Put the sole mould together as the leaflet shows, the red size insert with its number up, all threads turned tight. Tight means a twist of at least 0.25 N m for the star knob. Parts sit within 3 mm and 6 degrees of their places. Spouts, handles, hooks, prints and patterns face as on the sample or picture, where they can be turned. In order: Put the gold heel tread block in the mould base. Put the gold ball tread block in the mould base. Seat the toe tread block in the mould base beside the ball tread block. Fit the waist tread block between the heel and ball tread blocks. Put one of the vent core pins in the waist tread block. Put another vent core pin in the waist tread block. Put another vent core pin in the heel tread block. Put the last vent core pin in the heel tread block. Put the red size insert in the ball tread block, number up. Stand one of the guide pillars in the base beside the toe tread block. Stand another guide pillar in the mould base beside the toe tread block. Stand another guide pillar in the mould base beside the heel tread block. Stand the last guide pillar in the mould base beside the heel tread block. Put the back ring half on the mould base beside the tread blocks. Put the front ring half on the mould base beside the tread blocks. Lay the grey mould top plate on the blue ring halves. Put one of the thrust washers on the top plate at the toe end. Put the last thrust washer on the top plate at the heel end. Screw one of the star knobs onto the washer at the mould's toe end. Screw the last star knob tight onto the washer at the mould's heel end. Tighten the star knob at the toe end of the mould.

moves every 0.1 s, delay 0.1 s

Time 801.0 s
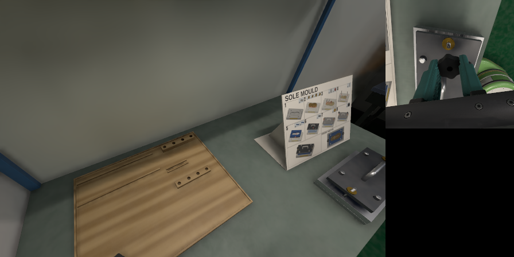C542 R680604332500600500574500433031e649525254 E465542

hold
hold
R502505503
R505509505
R505511506
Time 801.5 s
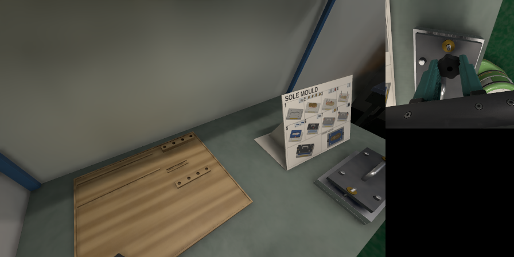C542 R681605333500600500574500433031e649527255 E465542

R504510504
R503509502
R501507501
R500505500
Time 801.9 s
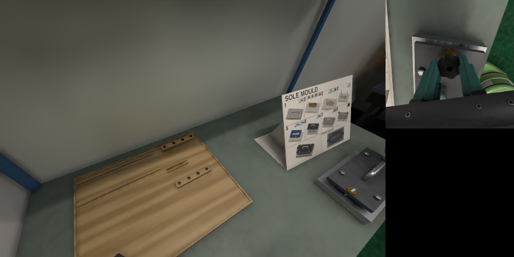C542 R683610335500600500574500433031e648531258 E465542

R500506500
R500506500
R499505500
hold
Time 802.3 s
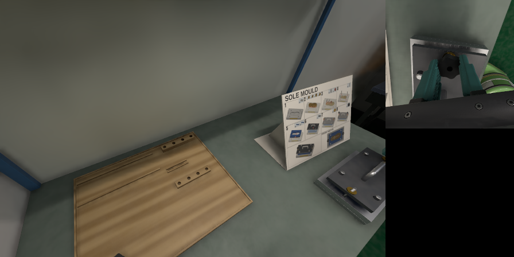C542 R683612335500600500574500433031e648532259 E465542

hold
R500501500500523500500e500497501
R500501500500546500500
R500501500500555500500e500497502
